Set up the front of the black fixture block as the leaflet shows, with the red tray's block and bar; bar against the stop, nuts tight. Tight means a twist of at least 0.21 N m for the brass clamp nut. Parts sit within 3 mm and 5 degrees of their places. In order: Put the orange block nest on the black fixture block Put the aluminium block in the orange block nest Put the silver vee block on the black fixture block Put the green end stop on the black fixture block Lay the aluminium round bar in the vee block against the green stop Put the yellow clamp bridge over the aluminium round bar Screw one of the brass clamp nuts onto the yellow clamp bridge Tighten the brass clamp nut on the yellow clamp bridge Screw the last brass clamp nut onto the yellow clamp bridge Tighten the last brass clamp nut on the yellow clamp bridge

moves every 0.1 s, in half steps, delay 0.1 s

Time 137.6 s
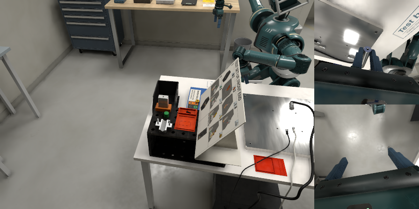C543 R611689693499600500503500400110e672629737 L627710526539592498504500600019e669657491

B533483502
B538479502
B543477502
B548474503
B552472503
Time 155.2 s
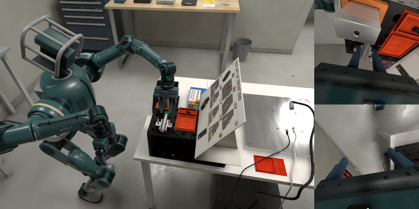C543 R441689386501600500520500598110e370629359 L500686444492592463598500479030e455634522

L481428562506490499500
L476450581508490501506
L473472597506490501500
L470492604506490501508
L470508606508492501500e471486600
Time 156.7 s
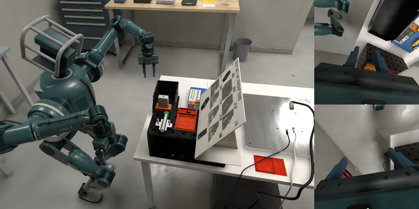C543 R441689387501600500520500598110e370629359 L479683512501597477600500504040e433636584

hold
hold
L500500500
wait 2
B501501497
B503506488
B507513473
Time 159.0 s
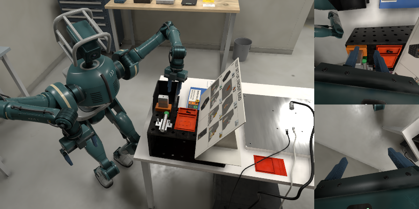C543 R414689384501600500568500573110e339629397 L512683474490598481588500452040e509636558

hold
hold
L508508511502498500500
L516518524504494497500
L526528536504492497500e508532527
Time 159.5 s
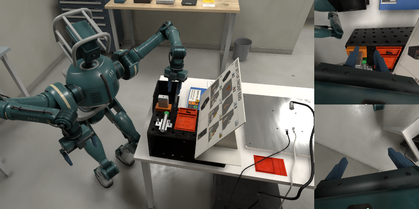C543 R414689384501600500568500574110e339629397 L513685476491598482589500454040e509637560

L536534547506492497500e512544535
L550544557506490497500e509550541
L557550564506490497500e505558546
L561554567506490499500e503560542
L565554567508492499500e500558538
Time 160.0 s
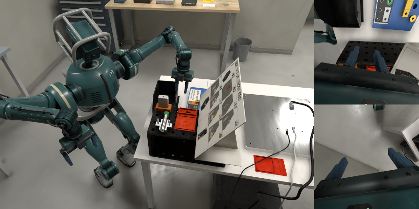C543 R414689385501600500568500573110e339629397 L527697492494599486593500463040e511652571

L569554564508492497500e499550531
L572556559506490497500
L574558557506490497500
L577558553508490497500e501530508
L582558544508490497500
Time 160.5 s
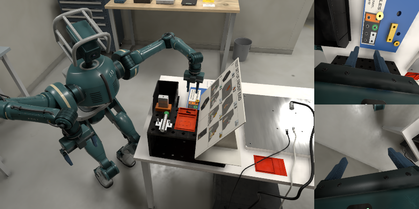C543 R414689385501600500568500573110e339629397 L548714510497600493596501472040e511663577

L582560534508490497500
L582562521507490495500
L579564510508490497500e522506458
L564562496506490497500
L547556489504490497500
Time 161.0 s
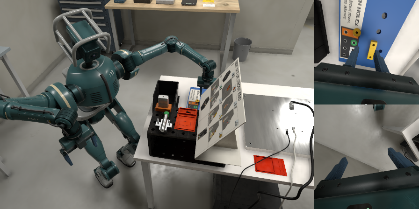C543 R414689384501600499568500574110e339629397 L567729514499600498598501480040e516665568

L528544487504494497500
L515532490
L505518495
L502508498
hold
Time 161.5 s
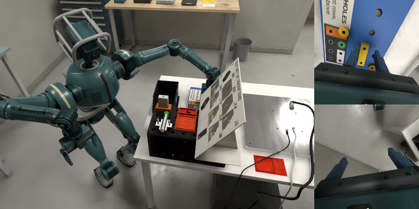C543 R414689384501600499568500574110e339629397 L571737512500600500599500483040e518666562

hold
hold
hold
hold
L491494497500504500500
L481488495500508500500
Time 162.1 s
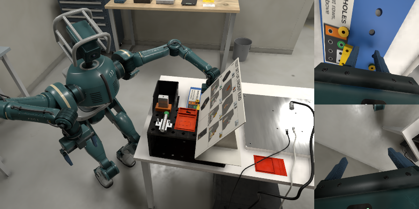C543 R414689384501600500568500574110e339629397 L570737512500600500598500482040e518666563

L465484493500512500500
L452484491500516500500
L447496488500518500500
L450508490500518500500
L465518493500512500500
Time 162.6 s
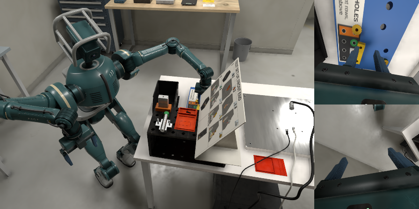C543 R414689384501600500568500574110e339629397 L559735509501600500595499468040e516666569

L483520497500508502500
L494516499
L498508498
hold
hold
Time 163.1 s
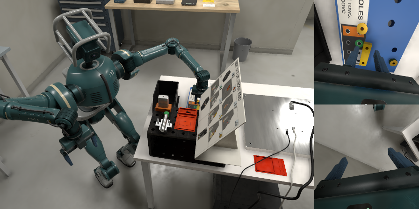C543 R414689384501600500568500574110e339629397 L556738509500600500593500464040e516667569

hold
L502512502500500500495
L503522504500498498500
L500526502
L500526500
L500522500
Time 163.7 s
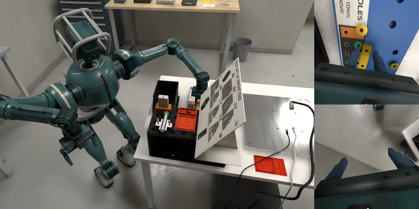C543 R414689384501600499568500574110e339629397 L556743509501600500594500465035e516668569

L500518500
hold
L500502500
L500500500500500500474
hold
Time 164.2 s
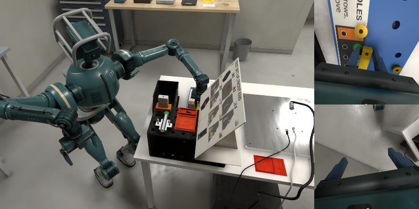C543 R414689384501600500568500574110e339629397 L556745509501600500594500465035e516669568

hold
hold
hold
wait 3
L500490500
L498478502500502502500
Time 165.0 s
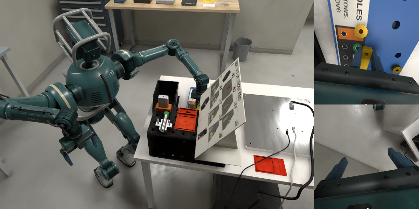C543 R414689384501600500568500574110e339629397 L556745509500600500594500465023e516669568

L491462506498506502500
L483448509498510500500
L476432514500516500500
L468420513500522500500
L461412508500524500500
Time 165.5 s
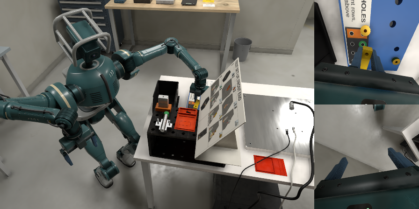C543 R414689384501600500568500574110e339629397 L552732511500600499590500456023e512668576

L456406503502524502500
L453404495502524502500
L453406487500524502500
L454408477500524502500
L454408467500524502500
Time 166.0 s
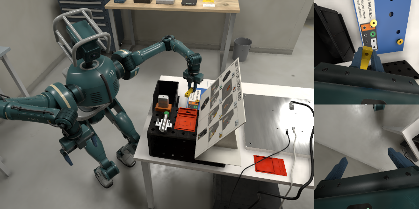C543 R414689384501600500568500574110e339629397 L540707511500600500578500437023e511664577

L455414457500524500500
L456418450500524500500
L456422442500524502500e512448447
L459428434500526502500e509442440
L460436425500526500500e507446432
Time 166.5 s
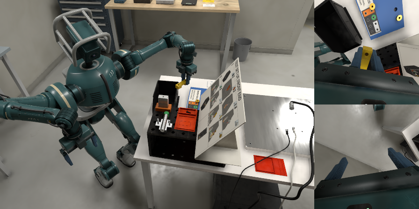C543 R414689384501600499568500574110e339629397 L528684497500600500561500421023e514651564

L461442419500528500500e505448426
L462452415498528500500e502454421
L466460410498528500500e497458415
L467468406500530500500
L466476402500530500500
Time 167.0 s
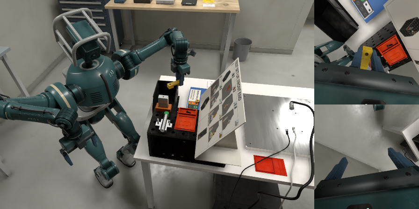C543 R414689384501600499568500574110e339629397 L518669472500600501535501406023e514639542

L468488400498530500500
L470500399498532500500
L470514401498534500500
L470526403498534498500
L474538413498534498500
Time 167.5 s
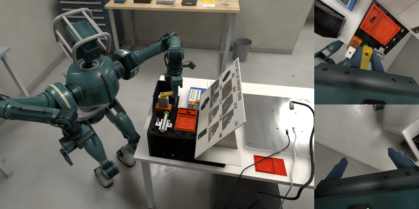C543 R414689384501600499568500574110e339629397 L510671445500600500505500400023e510637516

L476548423498534500500
L481550444500530500500
L486546462500524500500
L493536479498516500500
L496526490498508500500
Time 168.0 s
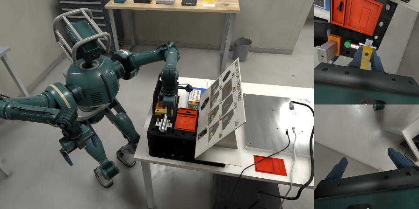C543 R414689384501600499568500574110e339629397 L505683430500600500480500402023e508643503

L499516496
hold
hold
L500500502
hold
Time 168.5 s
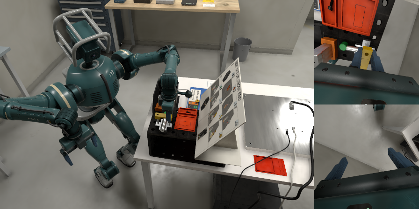C543 R414689384501600500568500574110e339629397 L505685430500600500479500402023e509644503

hold
hold
L500504500
L500508502
L500510502
L500510502
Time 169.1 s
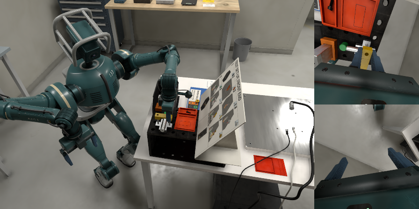C543 R414689384501600500568500574110e339629397 L505686430500600500479500402023e509644504

L500510502
L500512500
L500512500
L500512500
L500510500e498496500
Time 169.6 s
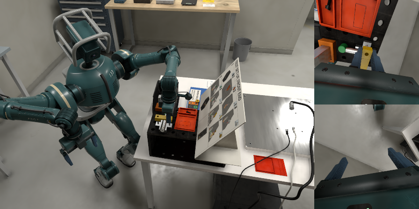C543 R414689384501600500568500574110e339629397 L505689430500600500479500402023e510646504

L500510500e498496500
L500508500
L500510502
L500512500
L500512500
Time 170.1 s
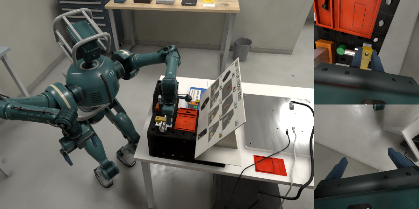C543 R414689384501600500568500574110e339629397 L505692430500600499479499402023e510646505

L500516500
L500520500
L500520500502500500500
L500512500
L500508500
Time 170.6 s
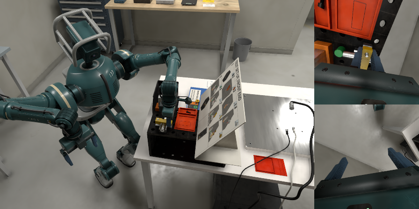C543 R414689384501600500568500574110e339629397 L505695430500600500479500402023e511647504

L500508500
hold
hold
L500502500500500500514
L500502500500500500511
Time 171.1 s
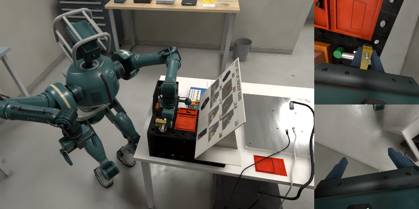C543 R414689384501600499568500574110e339629397 L505696430500600500479500402024e511647504

hold
hold
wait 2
L500486500
L500470502
L501452508
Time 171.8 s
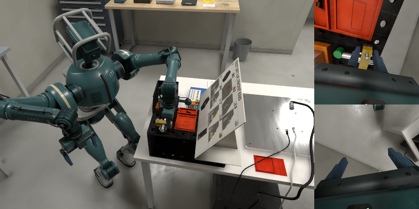C543 R414689384501600500568500574110e339629397 L505693431500600500479500402034e510646505

L505440517500498500500
L512430537500496500500
L517428556500494500500
L524440573500492500500
L532458586502492500505
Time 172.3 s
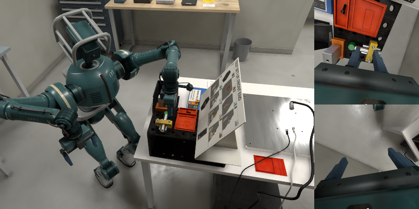C543 R414689384501600500568500574110e339629397 L508676442501600499484499401034e511640515

L535480594502494502500
L537500595500494502500
L539518593500494500500
L541532591502494500500
L540542587502496502500
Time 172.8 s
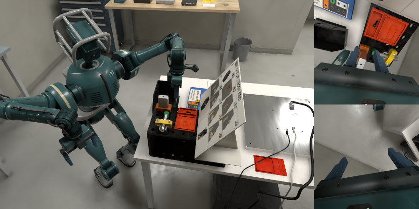C543 R414689384501600500568500574110e339629397 L518677468501600499490500401039e517644539

L541550583500496502504e507536584
L541556579500494500500
L541560577502494500503
L542564572502496500500
L542566570500496500500
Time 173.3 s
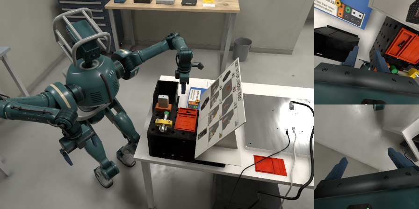C543 R414689384501600500568500573110e339629397 L528691487500600500494500400044e517656561

L542568570500496500500
L543568566500496500500
L545570564500494500500
L546572562
L546574560502496500500
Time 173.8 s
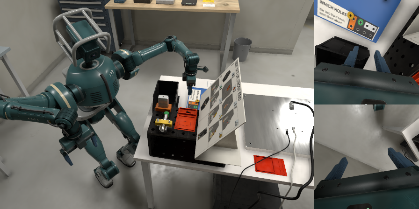C543 R414689384501600500568500574110e339629397 L541712507499600499498499400044e512667576

L548574557502494498500
L547574555500494498500
L546570549500494500500
L540564538500494500500
L533556529500494498500
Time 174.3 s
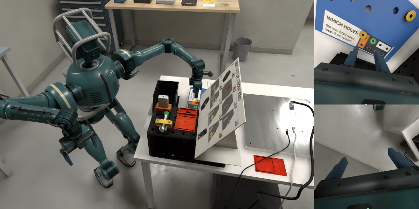C543 R414689384501600500568500574110e339629397 L553731521499600500504500400044e509672581

L521544519
L511532508
L504518501
L502508500
hold
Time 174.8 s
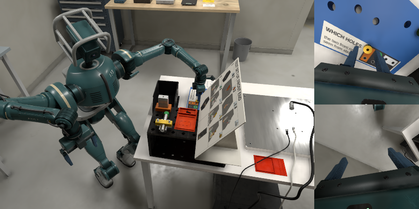C543 R414689384501600500568500574110e339629397 L556739524500600500505500400044e509674581

L500500500
hold
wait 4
L498500500
hold
hold
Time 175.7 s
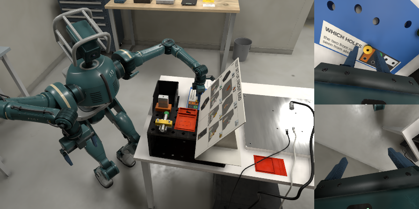C543 R414689384501600500568500574110e339629397 L556739524500600500505500400044e509674581

hold
L497508496500500500496
L495518493
L497524494
L500524498
L500520500
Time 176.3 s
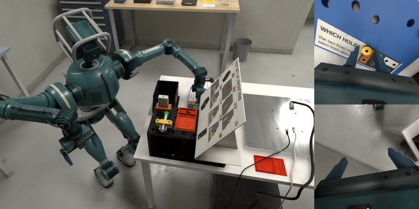C543 R414689384501600500568500574110e339629397 L555744523500600500505500400040e510674580

L498514500
L500508500
Re500502500 Le502492498
L500500500
L500498500500500500473
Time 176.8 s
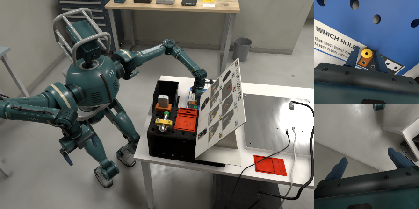C543 R414689384501600500568500574110e339629397 L555745523500600500505500400040e510673580

hold
L500500500
hold
hold
hold
L500490500
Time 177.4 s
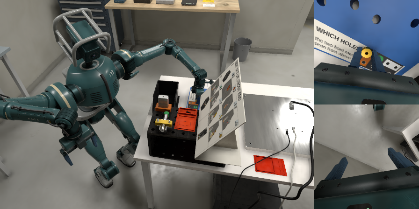C543 R414689384501600500568500574110e339629397 L555745523500600500505500400027e510673580

L498478498
L491462491500498500500
L481450485500496500500
L472436476500496500500
L465426469500496502500
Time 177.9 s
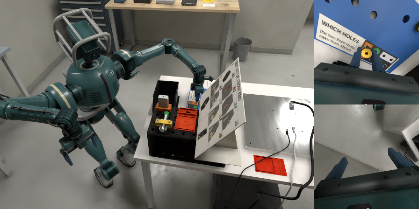C543 R414689384501600500568500574110e339629397 L552734520501600500507500400027e509672581

L461420460500496502500
L458418454500494500500
L458416450500494500500
L457418446502496502500
L459420444502496502500e518464461
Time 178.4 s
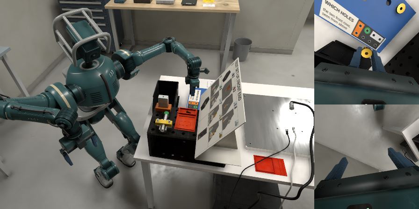C543 R414689384501600499568500574110e339629397 L539710505500600500512500401027e513667575

L458422440500496500500e517458455
L458424438500496500500e515454451
L457428436500496500500
L459430434500494502500
L460432429
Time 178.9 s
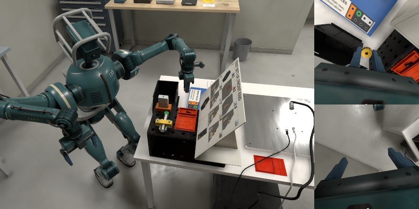C543 R414689384501600499568500574110e339629397 L528690488500600501517501401027e517655561

L460436425498496500500
L459440421500494498500
L459446419500494500500
L458454414500494500500
L460462411498494500500e483460416
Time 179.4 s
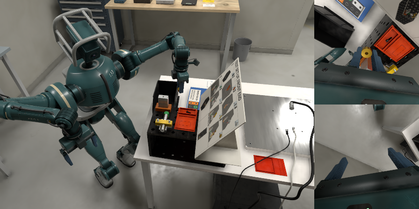C543 R414689384501600499568500574110e339629397 L518676468500600501521501402027e517643539

L461472409498494500500
L461486405500494500500
L462500403500494498500
L467520406498494498500
L472538415498492500500
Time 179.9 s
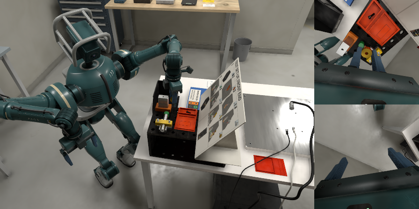C543 R414689384501600499568500574110e339629397 L508674443500600501527500404027e510638514

L479548432
L486550452500494498500
L491544471
L496532485498498500500
L499520494
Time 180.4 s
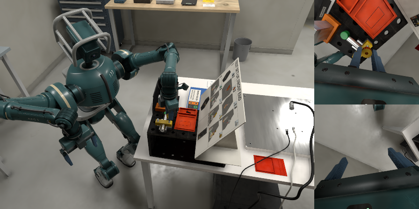C543 R414689384501600499568500574110e339629397 L505685430500600500531500405027e508642504

L502508500
hold
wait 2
L500502500
L500506500
L500508500
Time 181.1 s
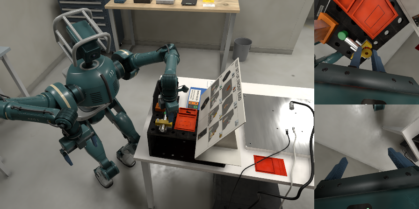C543 R414689384501600500568500574110e339629397 L505687430500600500531500405027e509643504

L500510500
L500510500
L500510500
L500508500
L500508500
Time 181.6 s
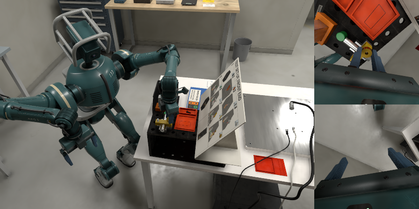C543 R414689384501600500568500574110e339629397 L505690430500600500531500405027e509644504

L500506500
hold
hold
L500502500500544500500
L500502500500588500500
